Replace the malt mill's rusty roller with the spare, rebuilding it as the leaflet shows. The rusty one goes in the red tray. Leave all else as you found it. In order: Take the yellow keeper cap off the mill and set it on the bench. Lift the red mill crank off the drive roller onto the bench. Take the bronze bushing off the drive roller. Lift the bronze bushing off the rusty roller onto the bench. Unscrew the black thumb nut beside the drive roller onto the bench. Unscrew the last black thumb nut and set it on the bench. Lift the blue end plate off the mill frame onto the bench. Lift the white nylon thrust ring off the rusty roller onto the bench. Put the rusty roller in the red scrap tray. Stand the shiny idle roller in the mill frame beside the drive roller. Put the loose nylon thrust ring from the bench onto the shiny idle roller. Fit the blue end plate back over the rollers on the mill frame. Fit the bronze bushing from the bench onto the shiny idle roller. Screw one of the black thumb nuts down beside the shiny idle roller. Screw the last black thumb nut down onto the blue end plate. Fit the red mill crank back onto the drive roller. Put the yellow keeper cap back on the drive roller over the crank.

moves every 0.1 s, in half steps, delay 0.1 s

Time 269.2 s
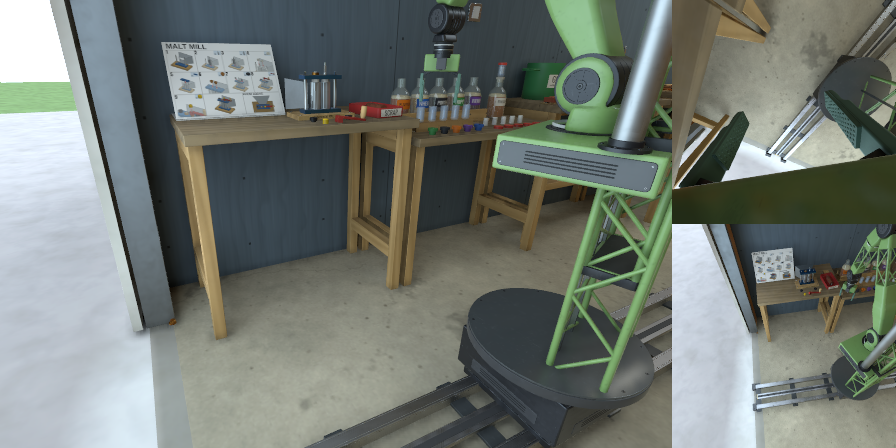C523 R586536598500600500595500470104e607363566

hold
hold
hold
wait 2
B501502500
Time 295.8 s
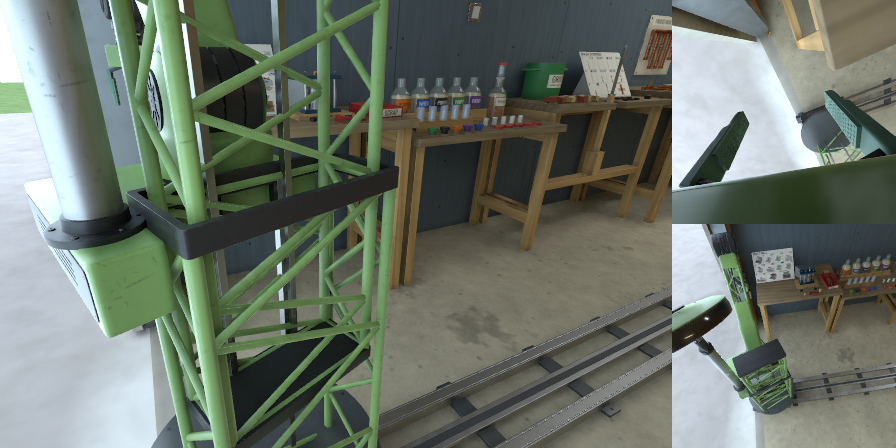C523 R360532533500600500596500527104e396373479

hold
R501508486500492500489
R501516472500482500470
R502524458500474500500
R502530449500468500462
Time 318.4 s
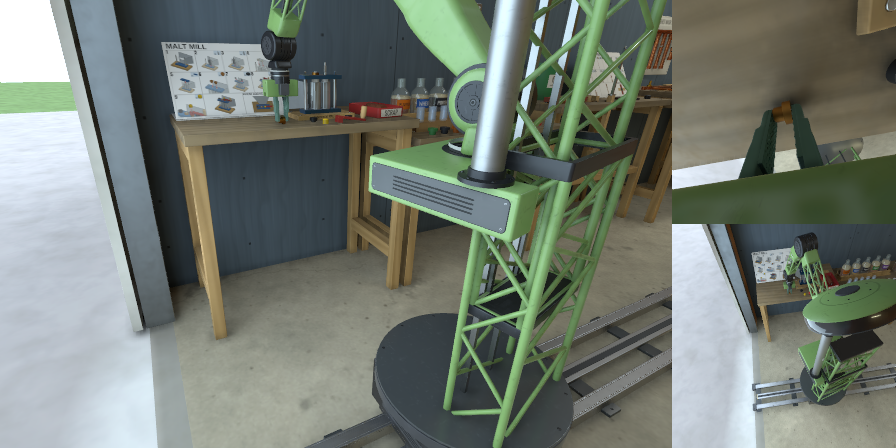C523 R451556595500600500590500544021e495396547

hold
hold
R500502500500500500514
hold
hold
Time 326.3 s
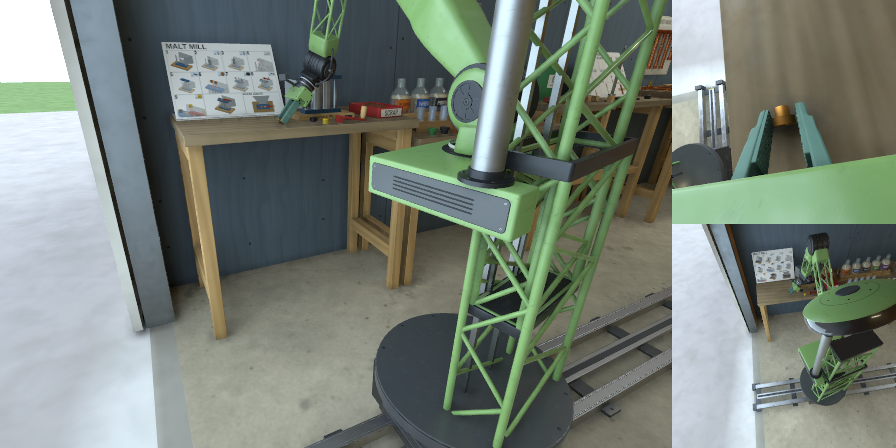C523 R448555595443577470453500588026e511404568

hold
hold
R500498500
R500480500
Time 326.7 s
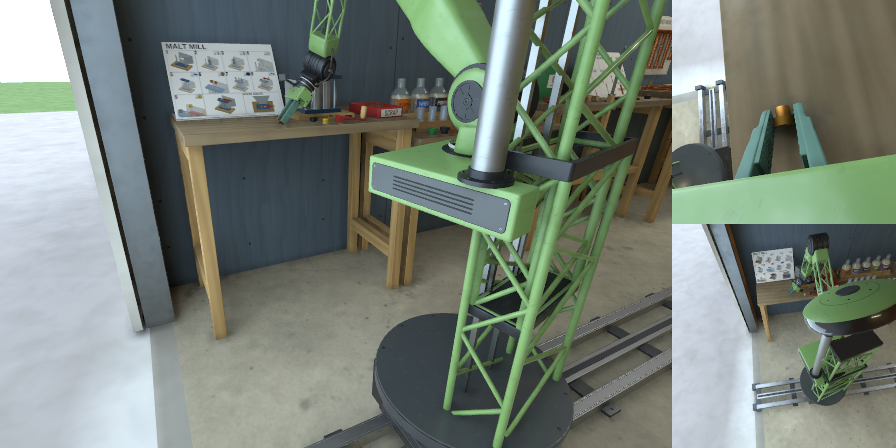C523 R448555595443577470453500588025e511404568

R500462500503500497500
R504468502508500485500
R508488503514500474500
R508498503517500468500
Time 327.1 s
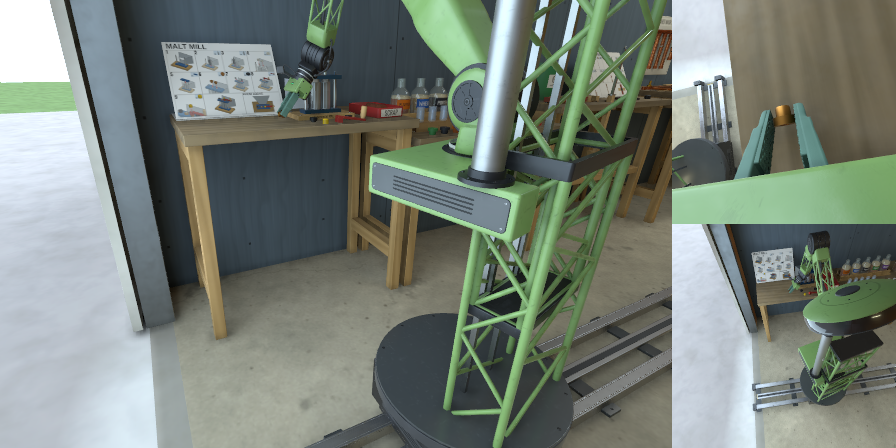C523 R448550595449582473453500589026e512399563

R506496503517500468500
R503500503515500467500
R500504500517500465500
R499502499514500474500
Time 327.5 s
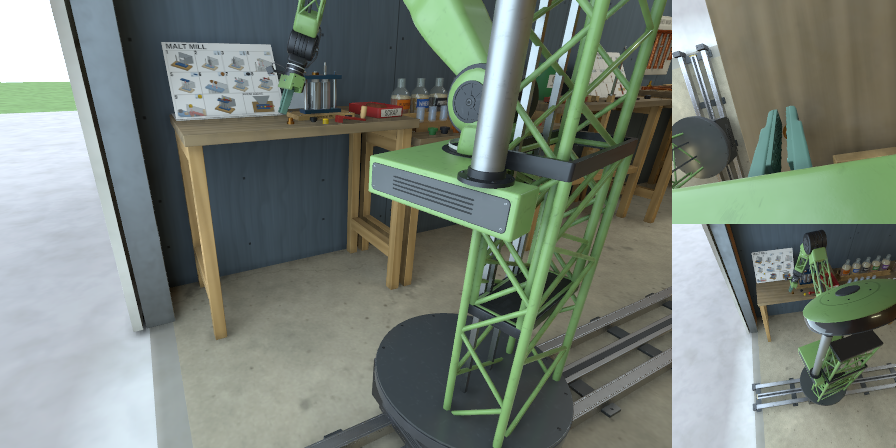C523 R450550596471594484454501589002e507394555

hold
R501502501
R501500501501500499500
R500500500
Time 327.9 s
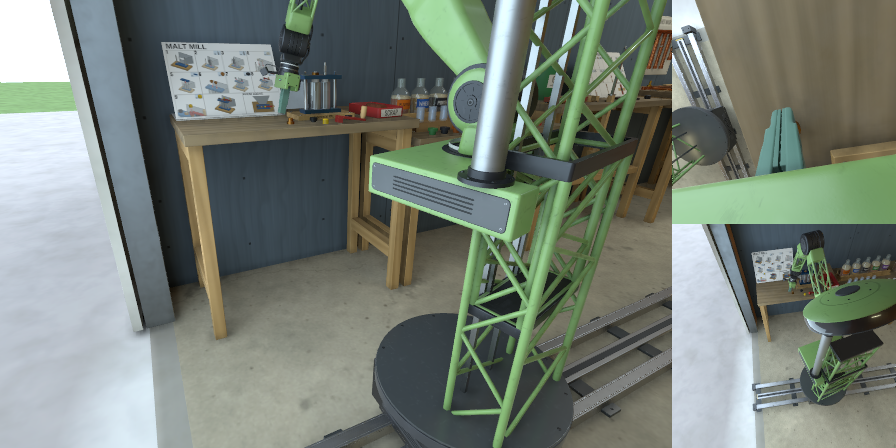C523 R449550596479597488454501589000e504393551

hold
R500500500500500500532
hold
hold
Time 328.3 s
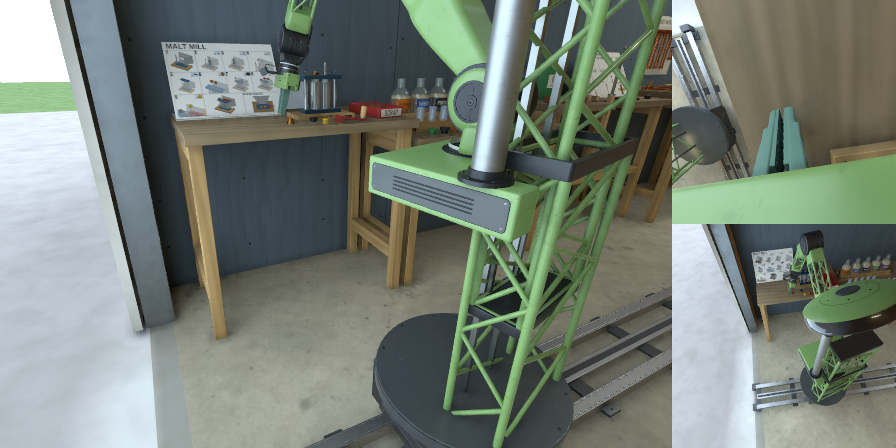C523 R449550596480597489454501589009e504393551

hold
hold
hold
R501500501499500501500
R507502505497500508500
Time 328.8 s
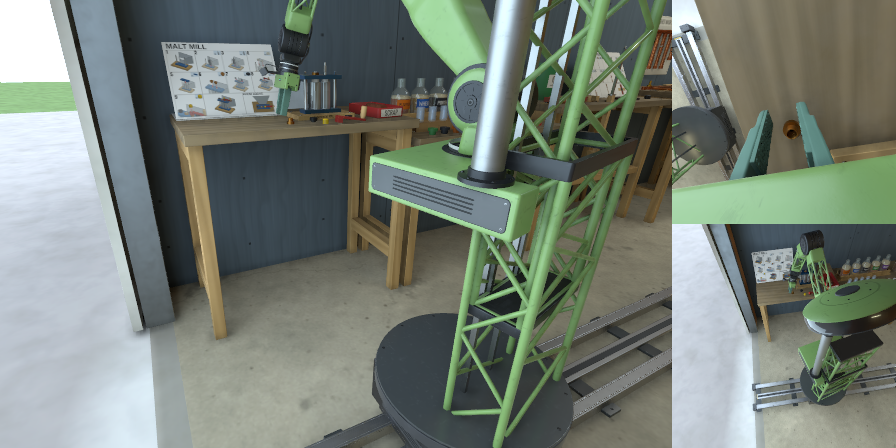C523 R449550596480597489454501589032e504393551

R514502509494502514500
R515502511491502517500
R515502511492502518500
R515502511492502518500
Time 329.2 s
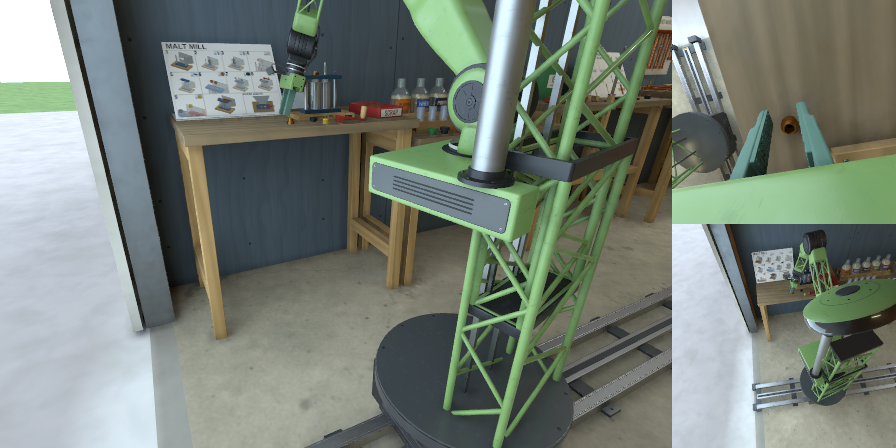C523 R452550597471595485454501589032e508394555

R515500511492502518500
R515504511491502517500
R515504508491502517500
R512506508494500514500
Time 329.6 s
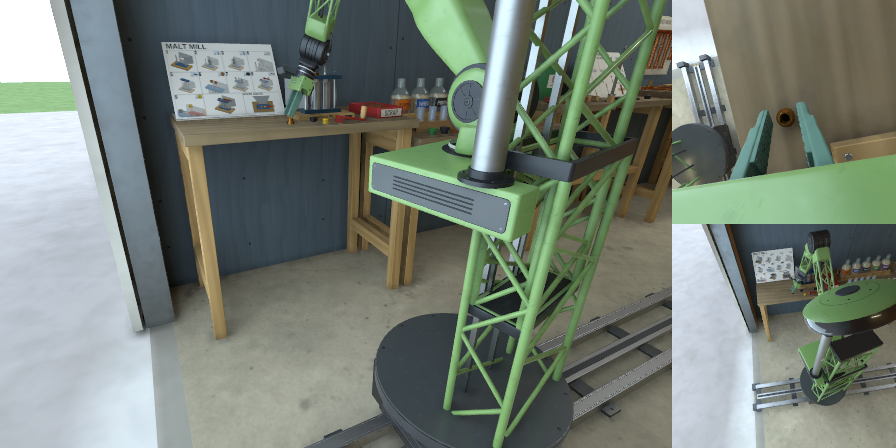C523 R455550599459589480456500590032e514396561

R511504506495500510500
R506502503497500506500
R503502500
R503502500499500501500
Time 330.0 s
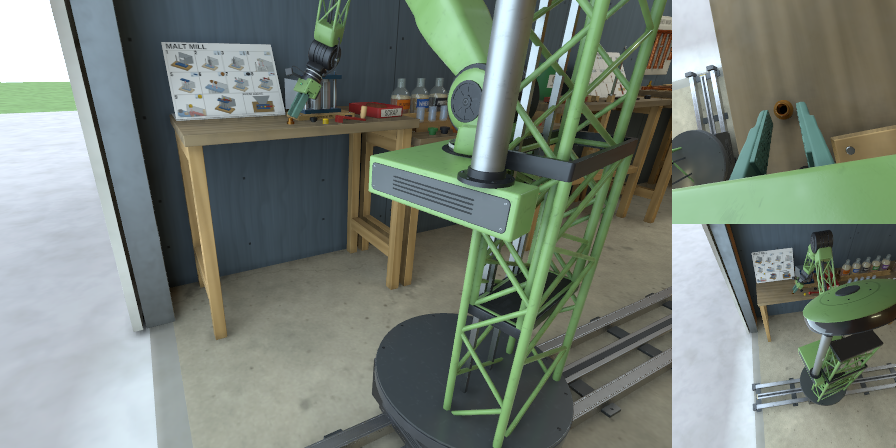C523 R457551601452584476456500590032e517398565

R501500501
hold
hold
hold
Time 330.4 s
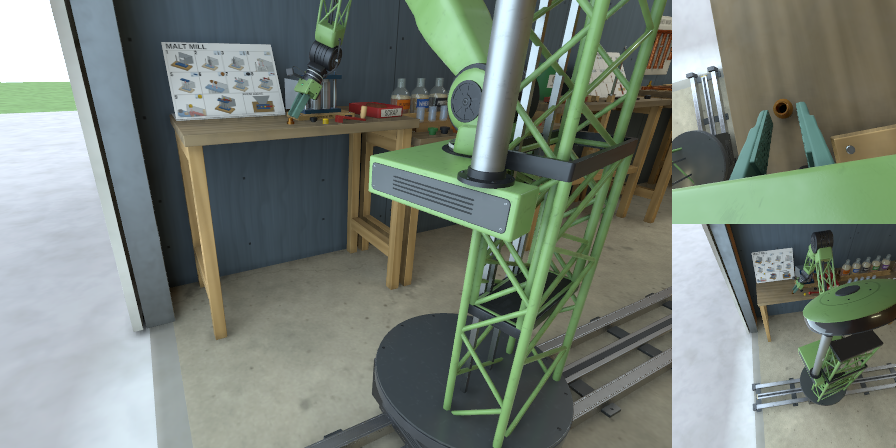C523 R458551601451584476456500590032e517398566

R493512495
R488524492
R488526492
R492516494
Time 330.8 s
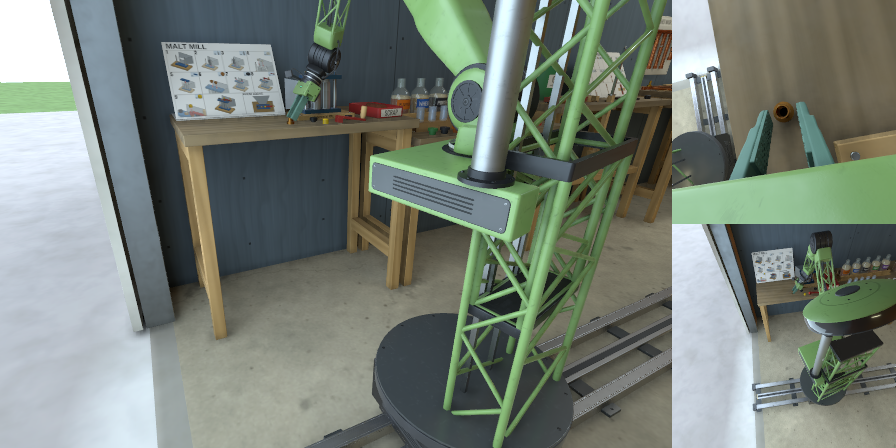C523 R456554600451584476456500590032e515400566

R494508497
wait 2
R499502499500500500490
R499502499500500500490
R499502499500500500490
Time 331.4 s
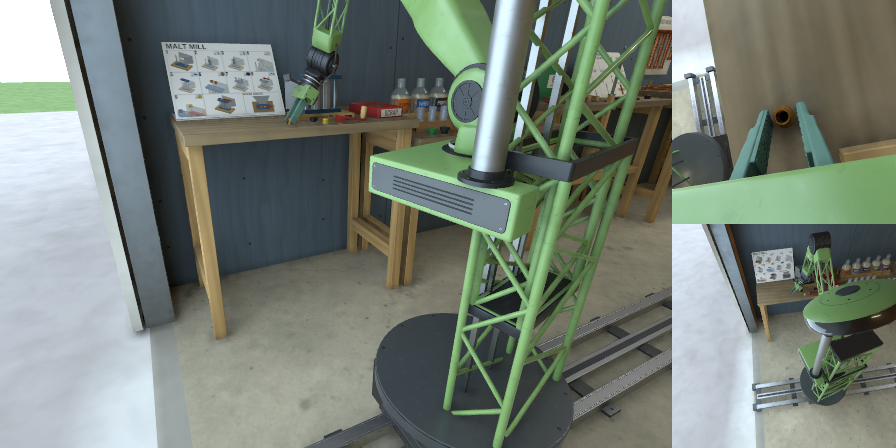C523 R455556599451584476456500590032e514401567

hold
hold
R499502501500500500473
hold
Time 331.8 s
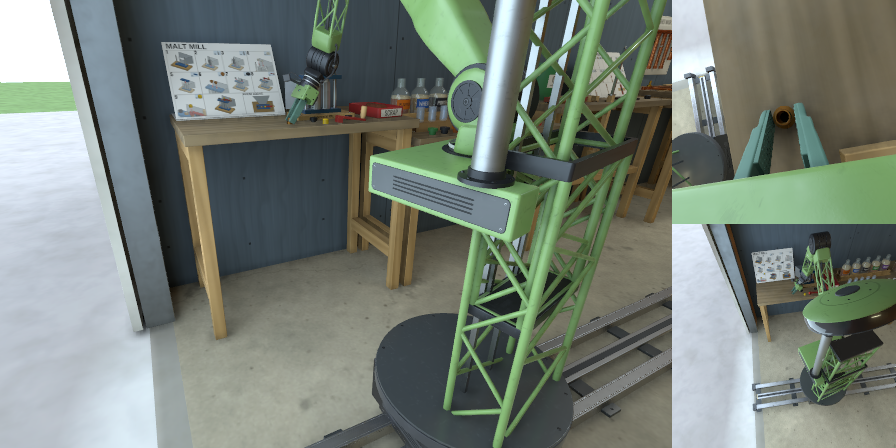C523 R455556599451584476456500590026e514401567

hold
hold
hold
R500496500503500497500
R500492500505500493500
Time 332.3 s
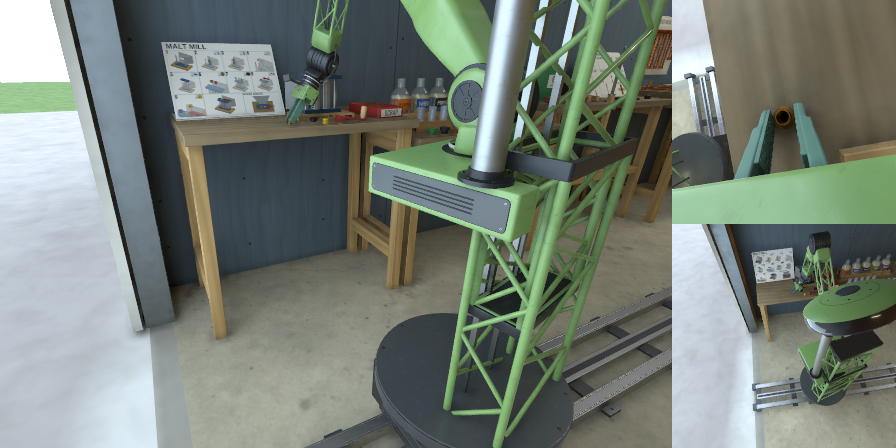C523 R455556599451584476456500590026e514401567

R499492499508500485500
R499498499509500478500
R499498499512500472500
R499496499514500471500
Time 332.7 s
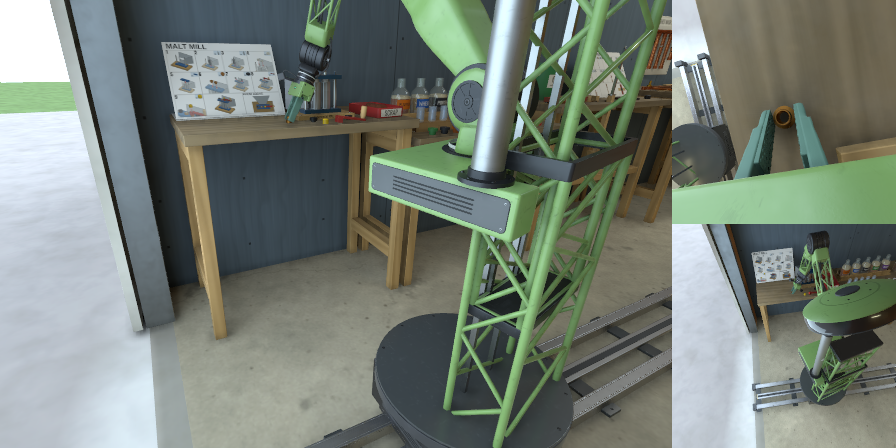C523 R455555599463591481456500590026e511398562

R499496499515500472500
R497498500515500472500
R497498500514500471500
R499498499514500471500
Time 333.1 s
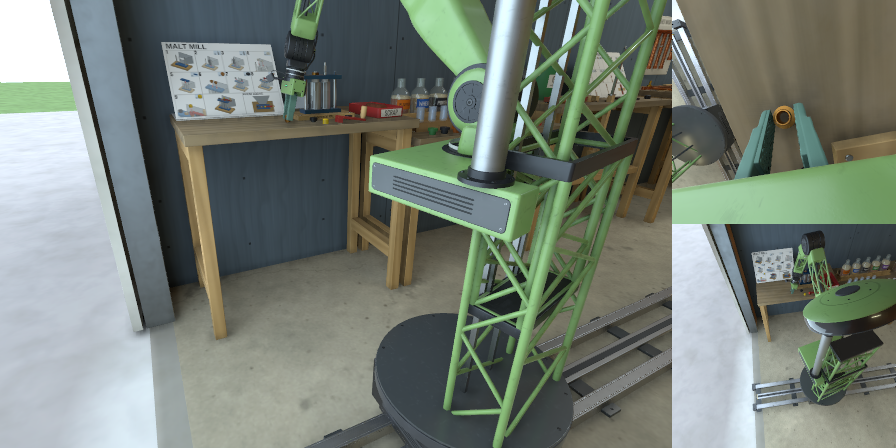C523 R454554599483598492456500590026e505395554

R499500499514500471500
R499500499514500471500
R500500500514500471500
R500498500515500469500
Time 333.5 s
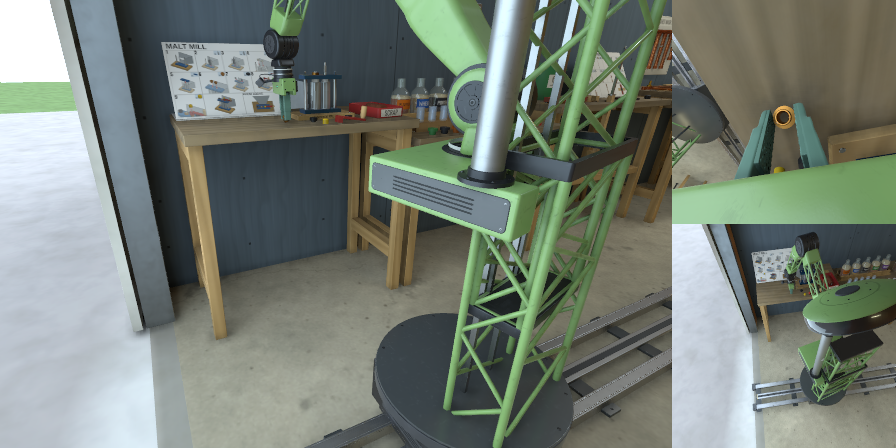C523 R454554599505600502456500590026e497396548

R497498500515500469500
R497500500515500469500
R500500500514500471500
R500500500514500471500
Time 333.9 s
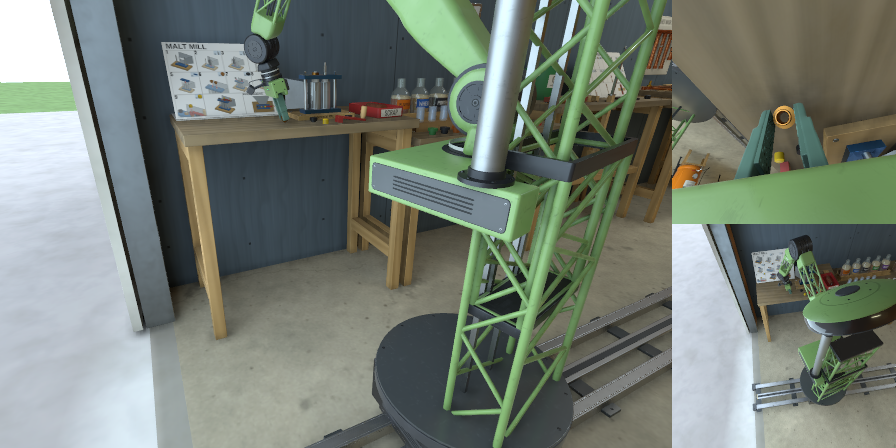C523 R454554599528595513456500590026e487399544

R499498499515500469500
R497498497515500469500
R499498499514500471500
R500500500514500471500
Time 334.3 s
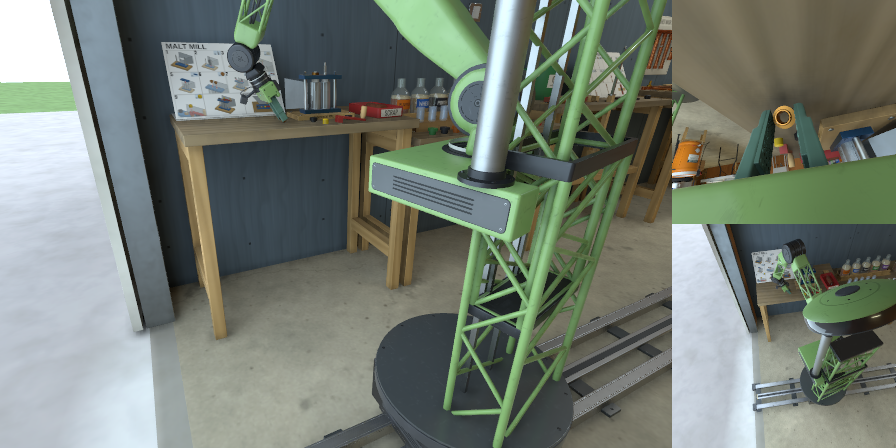C523 R453554598548585523456500590026e477405541

R500500500515500469500
R497500500515500469500
R499498499514500474500
R499498499512500478500
